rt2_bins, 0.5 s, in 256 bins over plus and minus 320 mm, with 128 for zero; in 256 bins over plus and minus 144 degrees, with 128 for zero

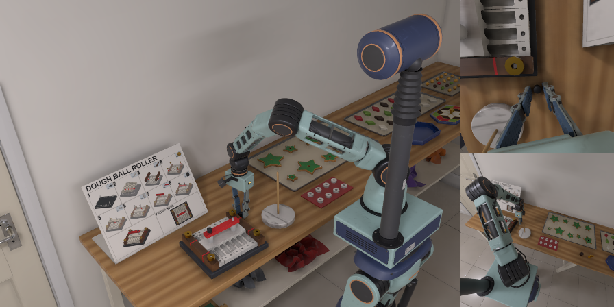R 518 208 26, 1 1 -100, 99 16 1, 29. Base. Camera -659 1147 1210, 68 -52 -52, -64 -77 -6

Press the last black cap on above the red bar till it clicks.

0 128 128 128 128 128 128 241 128 128 128
